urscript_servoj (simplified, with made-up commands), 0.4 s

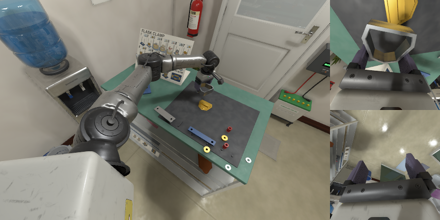R joints 100 62 -89 109 97 -98 47, 479 -336 300, 0 0 -100, 0 -100 0, 94. L joints 54 72 -58 65 -99 84 103, 477 666 111, 0 0 -100, -92 -38 0, 75. Torso joints 414. Base. Head 83 53. Camera 169 74 675, 7 60 -80, 99 -12 0
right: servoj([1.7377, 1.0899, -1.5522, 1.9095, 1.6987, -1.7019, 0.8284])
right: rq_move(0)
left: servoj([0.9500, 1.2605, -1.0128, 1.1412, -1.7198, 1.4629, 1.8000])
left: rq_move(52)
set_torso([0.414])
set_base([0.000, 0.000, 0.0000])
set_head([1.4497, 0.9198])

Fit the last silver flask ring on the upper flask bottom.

left: servoj([0.7682, 1.5585, -1.0333, 1.5036, -1.5607, 1.3067, 2.0783])
left: rq_move(79)
set_head([1.4482, 0.9198])
